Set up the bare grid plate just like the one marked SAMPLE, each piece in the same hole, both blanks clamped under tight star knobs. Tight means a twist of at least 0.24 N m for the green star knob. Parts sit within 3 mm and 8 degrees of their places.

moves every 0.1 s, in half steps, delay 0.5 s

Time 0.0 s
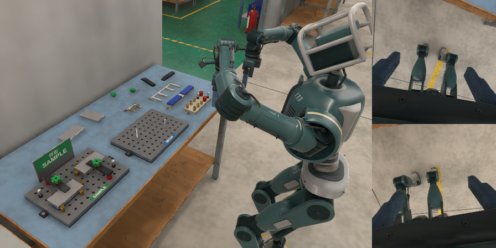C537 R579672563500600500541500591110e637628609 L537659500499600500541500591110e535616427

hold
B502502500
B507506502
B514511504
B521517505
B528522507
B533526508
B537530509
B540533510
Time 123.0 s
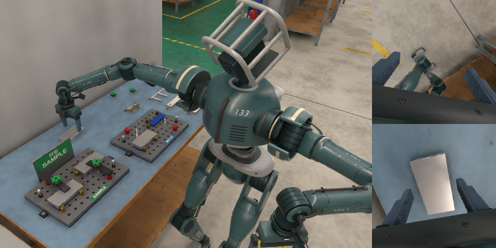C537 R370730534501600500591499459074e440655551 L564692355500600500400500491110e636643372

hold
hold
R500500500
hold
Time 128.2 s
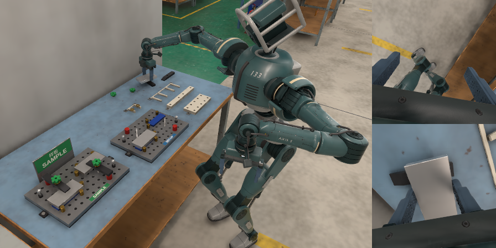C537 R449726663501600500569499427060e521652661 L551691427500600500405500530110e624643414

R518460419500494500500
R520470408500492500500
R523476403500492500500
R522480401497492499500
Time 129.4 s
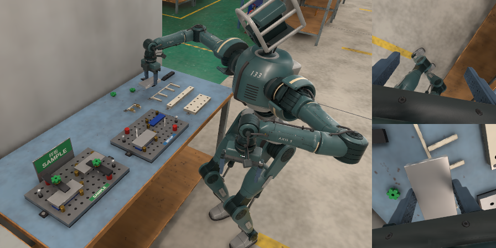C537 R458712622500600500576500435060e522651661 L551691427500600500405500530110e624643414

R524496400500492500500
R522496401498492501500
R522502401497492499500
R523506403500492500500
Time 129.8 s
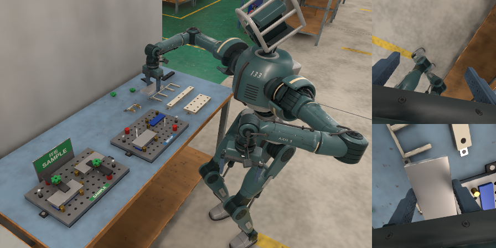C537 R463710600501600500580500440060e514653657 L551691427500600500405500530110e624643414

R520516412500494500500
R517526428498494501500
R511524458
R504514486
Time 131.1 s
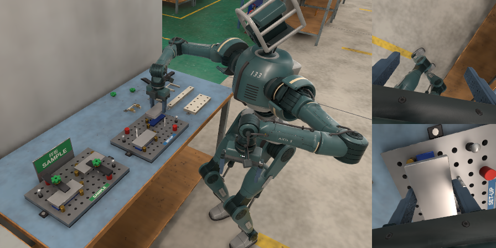C537 R472716560501600499586499449060e492660633 L551692427500600500405500530110e624643414

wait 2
R502516499502500499500
R502532499
R502538499
R502532499
R503518501
hold
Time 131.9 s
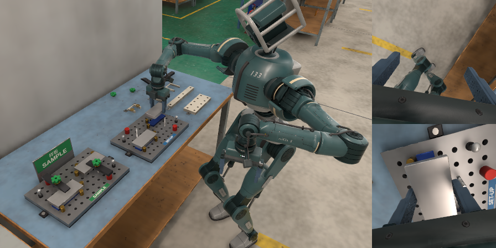C537 R472716560501600499586499449060e492660633 L551692427500600500405500530110e624643414

hold
hold
R502500499
R504502501
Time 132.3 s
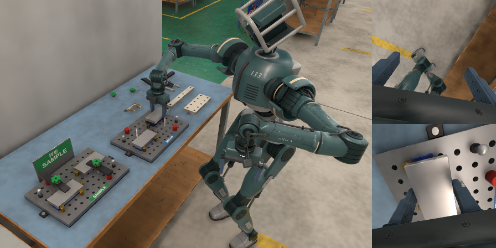C537 R473723560501600500586499449060e492662632 L551692427500600500405500530110e624643414

R504504501
R503504501
R500506500
R500506500
R500506500
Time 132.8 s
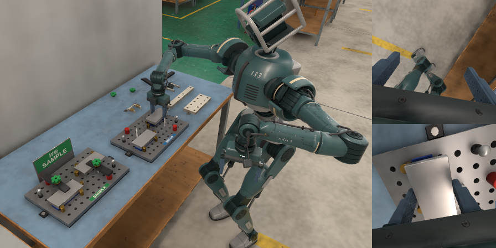C537 R473724560501600500586499448060e492663632 L551692427500600500405500530110e624643414

R500508500e499498496
R500508500e499498496
R499506498500500500500e497496497
R499506498e497498497
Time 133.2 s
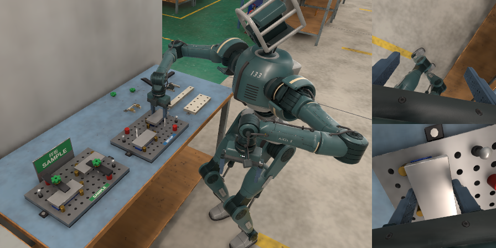C537 R473726560501600500586499448060e492663632 L551692427500600500405500530110e624643414

R495500498e499502498
R496500499
hold
R500502500
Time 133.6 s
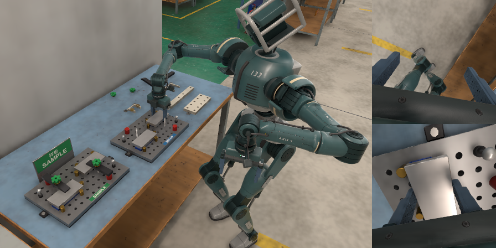C537 R473728560501600500586499449060e492663632 L551692427500600500405500530110e624643414

hold
hold
R500502500502500499511
R500498500
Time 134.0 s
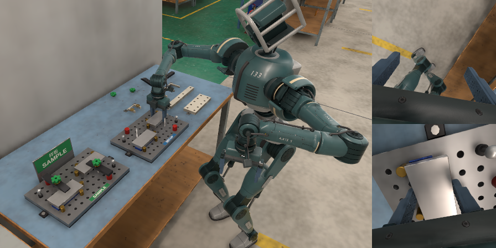C537 R473729560501600500586499449060e492663631 L551691427500600500405500530110e624643414

R500492500
R499480504
R500466530
R502456559
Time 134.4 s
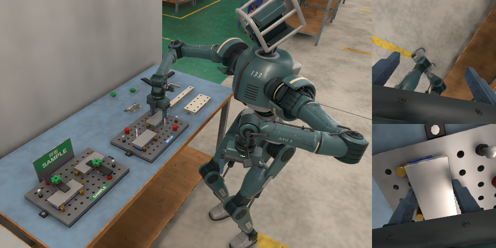C537 R473729560501600500586499448060e492663631 L551692427500600500405500530110e624643414

R505460585
R506472600
R505484604
R506490606
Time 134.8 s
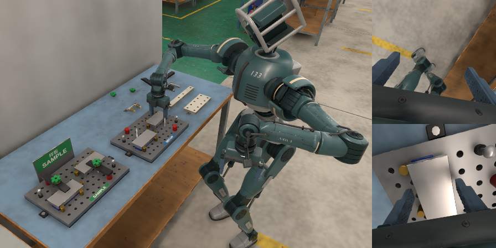C537 R473726561501600501586500449071e492663632 L551692427500600500405500530110e624643414

R504494607
R504496607
R506498606
R506500606500500500500
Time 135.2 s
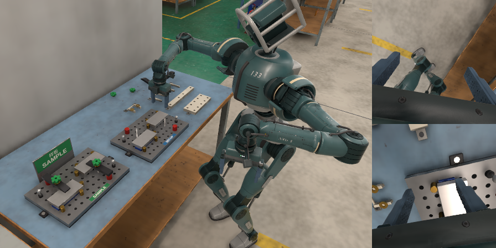C537 R473718580501600500586500448071e502657646 L551692427500600500405500530110e624643414

R505502609e573480531
R505502609e568486525
R506504606
R506506606
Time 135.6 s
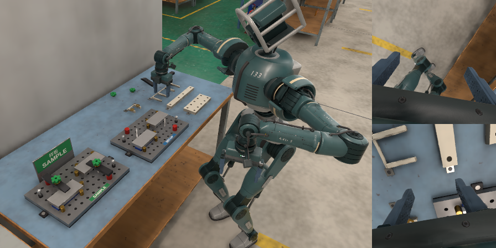C537 R474717604501600500586500449071e519652659 L551692427500600500405500530110e624643414

R506508606
R504508607
R504510607e532500506
R506512606
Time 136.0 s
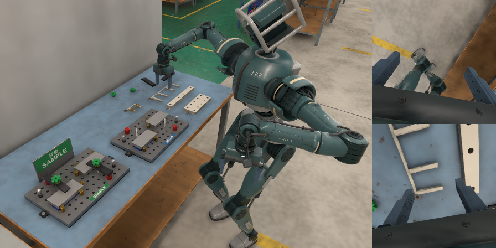C537 R476717627501600500586499449071e535647667 L551692427500600500405500530110e624643414

R505514604
R505516604
R505520604
R504526601
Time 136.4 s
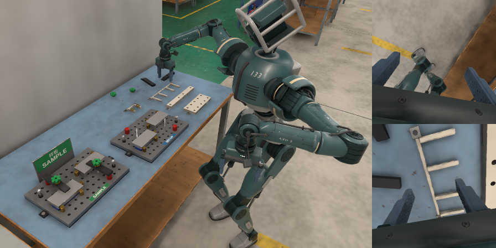C537 R477719651501600500586499448071e545644669 L551691427500600500405500530110e624643414

R504536588500498500500e482516498
R504542571e478520497
R501530540
R500514513
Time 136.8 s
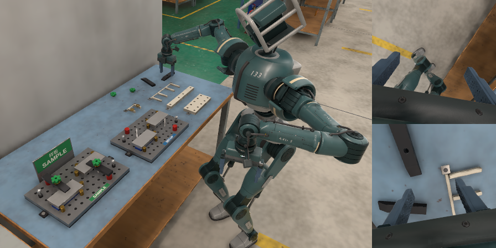C537 R478722674501600500586499448071e549644669 L551692427500600500405500530110e624643414

R500506500
hold
hold
hold
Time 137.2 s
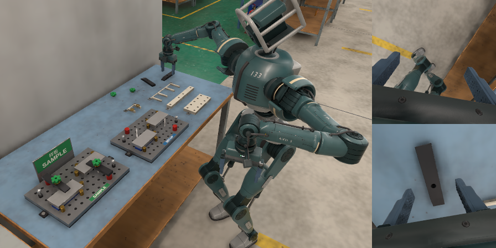C537 R479730692501600499586499449071e545647669 L551692427500600500405500530110e624643414

R499504498501500502469
R501512496
R501518497
R500520500
R500516500
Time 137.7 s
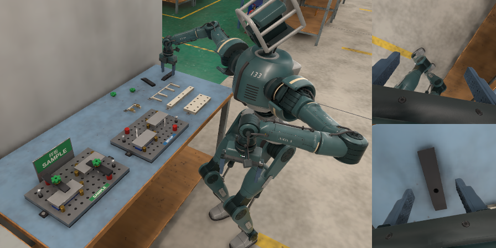C537 R479731692501600500586499449071e543648669 L551691427500600500405500530110e624643414

R500510500
R500506500
R500504500
hold
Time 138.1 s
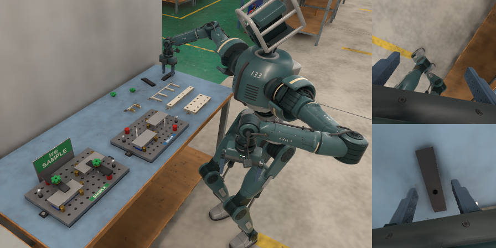C537 R479734691500600500586500449053e543648669 L551692427500600500405500530110e624643414

hold
hold
R500500500500502500460
hold
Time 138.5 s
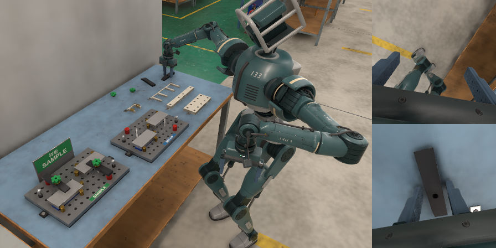C537 R479736692500600500586500449040e542648668 L551692427500600500405500530110e624643414

hold
hold
hold
hold
R500492500
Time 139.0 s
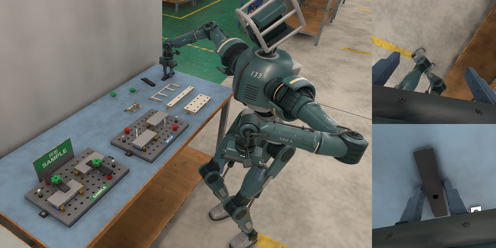C537 R479737692500600500586500448031e542648668 L551692427500600500405500530110e624643414

R500474500
R497456484500504500500
R490446455500514500500
R483448428500522500500e516492503
R481456411500528500500
R480464401498530501500
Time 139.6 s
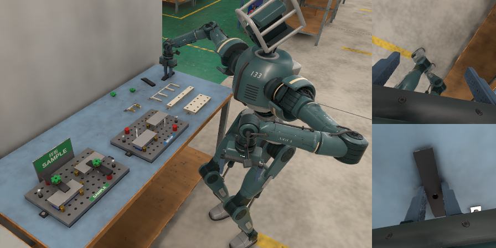C537 R479736691500600500586500448026e542648668 L551692427500600500405500530110e624643414

R481470399497532499500
R484474395499532498500
R486478395500532500500
R488478394498534501500e475512496
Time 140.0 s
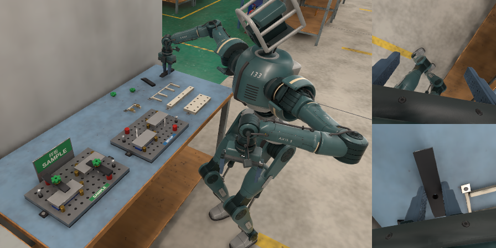C537 R477726683500600500580500441026e546646669 L551691427500600500405500530110e624643414

R490478395498534501500
R492480395500534500500
R496484393500534500500
R500484392500534500500
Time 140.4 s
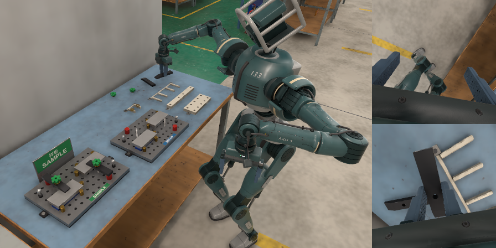C537 R473719660501600500564499423026e544644669 L551691427500600500405500530110e624643414

R502484391499534498500
R502486393497534499500
R507486394498534501500
R511488392500534500500
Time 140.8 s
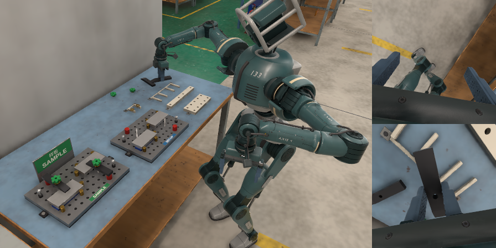C537 R471715637500600500543500410026e538646667 L551691427500600500405500530110e624643414

R511488392500534500500
R513490393500534500500
R518492394500534500500
R519494393499534498500e429514438
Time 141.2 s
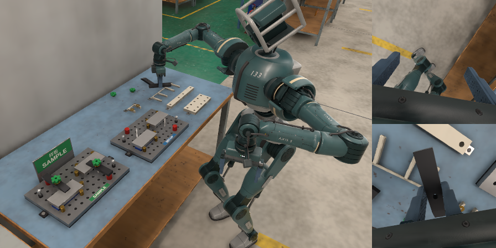C537 R471712614501600500518500402026e526649663 L551692427500600500405500530110e624643414

R521496393498534501500
R525498396498534501500
R527504397499534498500
R525514404499530498500
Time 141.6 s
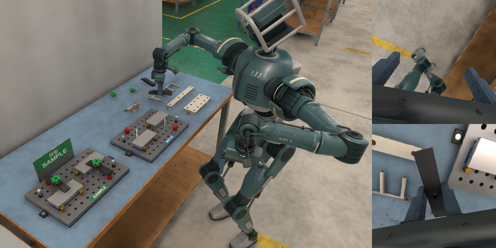C537 R473710590500600500493500400026e512654655 L551692427500600500405500530110e624643414

R525528415500526500500
R520530442500520500500
R510520473
R501510496498502501500
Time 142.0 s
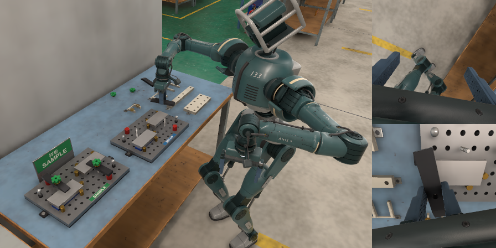C537 R478709567500600500468500405026e497657640 L551692427500600500405500530110e624643414

hold
hold
hold
R500498500
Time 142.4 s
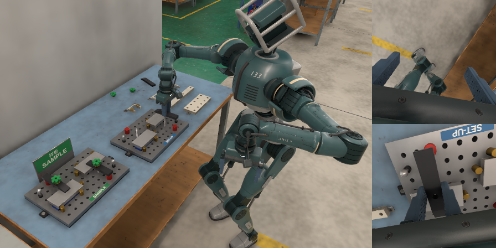C537 R483715549501600500449501414026e488662624 L551692427500600500405500530110e624643414

R501500502503500501500
R501504502
R500506500
R500508500
R500510500
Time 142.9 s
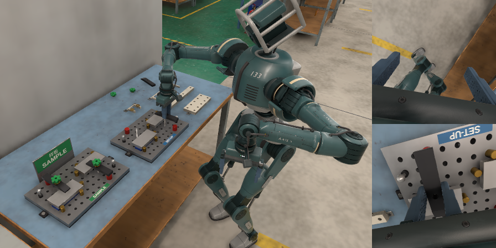C537 R483716548500600500449500414026e488663623 L551692427500600500405500530110e624643414

R500510500
R500508500
R500508500
R500508500
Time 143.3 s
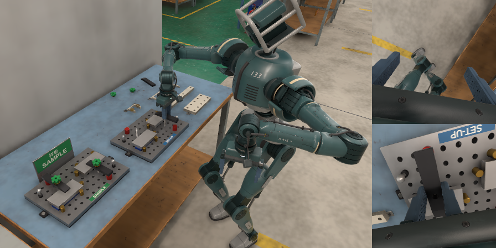C537 R483717548500600501449500414026e488663623 L551692427500600500405500530110e624643414

R500508500
R500508500
R502508499
R502508499
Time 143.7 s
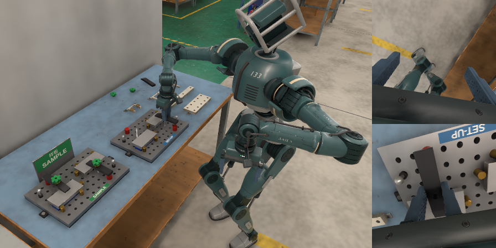C537 R483720549500600501449501414026e488664623 L551692427500600500405500530110e624643414

R500508500
R500508500
R500506500
hold
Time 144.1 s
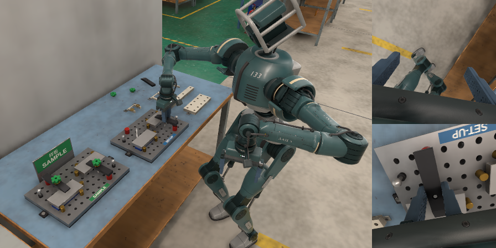C537 R483722548500600501449500414026e488665623 L551692427500600500405500530110e624643414

R500502500
hold
hold
R500502500501500502511
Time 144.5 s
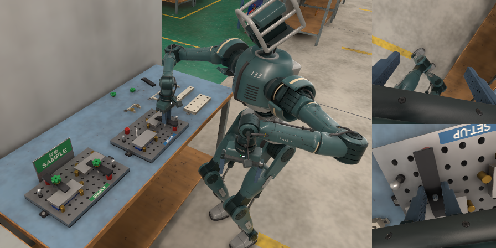C537 R483724548500600501449501414026e488666623 L551692427500600500405500530110e624643414

R500500500
R500492500
R500480500
R500472500
R496468506
R476472528
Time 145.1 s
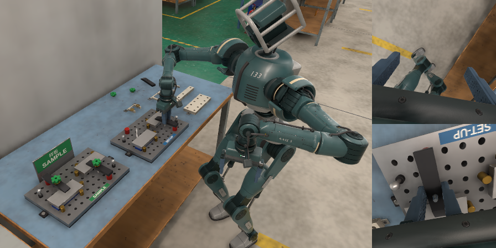C537 R483725548500600501449500414030e488666623 L551692427500600500405500530110e624643414

R453482553e519476546
R438496571499500498500
R433506579
R431512580
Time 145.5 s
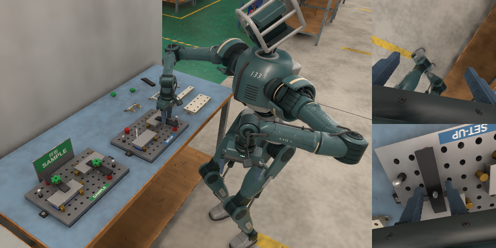C537 R483721548499600501449500414037e488665623 L551692427500600500405500530110e624643414

R431514580
R431518580
R431520580
R432524577
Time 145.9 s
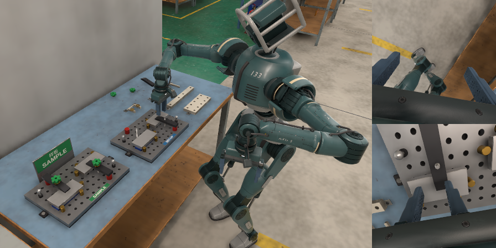C537 R474717558500600500449500414037e491661631 L551691427500600500405500530110e624643414

R434528577
R440534570498500501500
R451538558
R471528532
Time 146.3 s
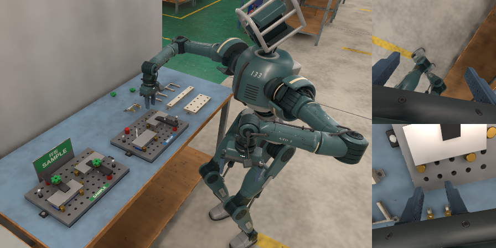C537 R459720576501600500449500414037e497660640 L551692427500600500405500530110e624643414

R490516508
R500506500
hold
hold
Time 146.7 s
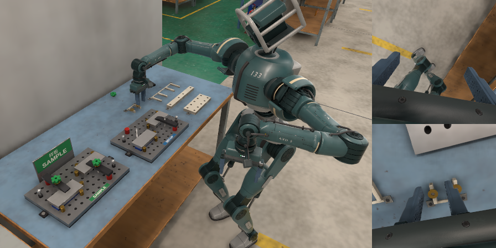C537 R445726592501600499449500414037e499661642 L551692427500600500405500530110e624643414

hold
R499506498500500500496
R499512498
R499512498
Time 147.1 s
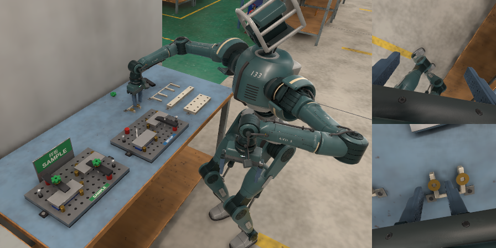C537 R441731597501600499449500414037e499662642 L551692427500600500405500530110e624643414

R502510499
R502508499
R500506500
R500504500
R500504500
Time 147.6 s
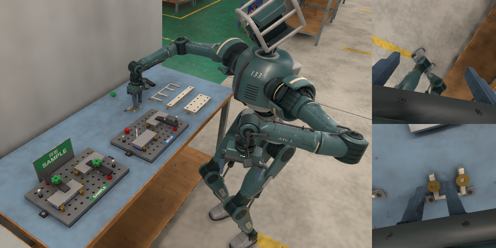C537 R441732596500600499449500414033e499662642 L551692427500600500405500530110e624643414

hold
hold
hold
R500498500501500502467
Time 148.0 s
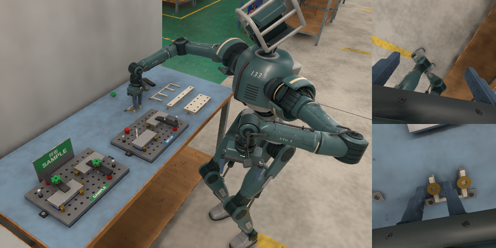C537 R441734596500600499449500414033e499663641 L551692427500600500405500530110e624643414

hold
R500500500500500500500
hold
hold
hold
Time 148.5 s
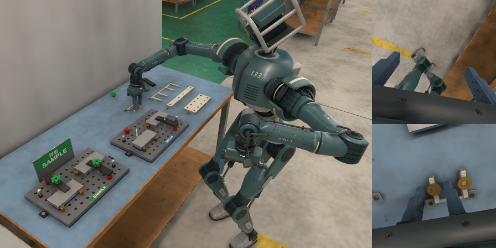C537 R441734596500600499449500414033e499663641 L551692427500600500405500530110e624643414

hold
hold
R500494500
R500486500
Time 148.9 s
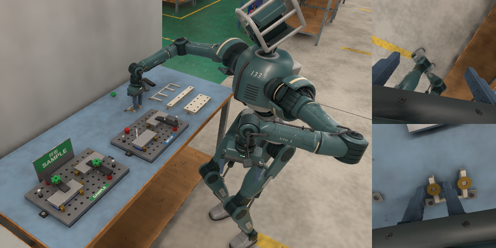C537 R441734596500600499449500414027e499663641 L551692427500600500405500530110e624643414

R510472486
R530460464
R548456445e499480503
R559460432e494486496
R563466427e493496492
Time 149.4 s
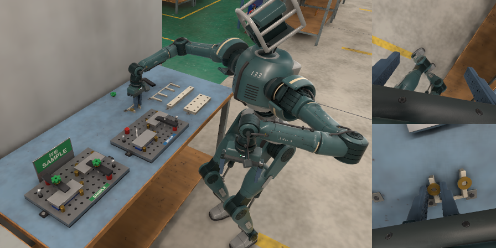C537 R441734596500600500449500414021e499663642 L551692427500600500405500530110e624643414

R566472423e485498482
R566474423
R566474423
R566476423
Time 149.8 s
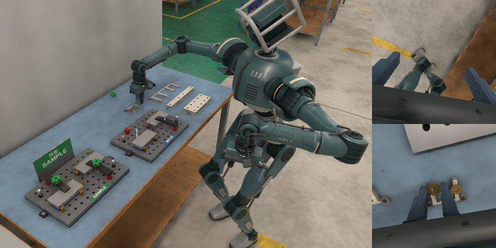C537 R447726589500600500449499414021e499660642 L551692427500600500405500530110e624643414

R567480421
R564490424
R559500432
R542510451
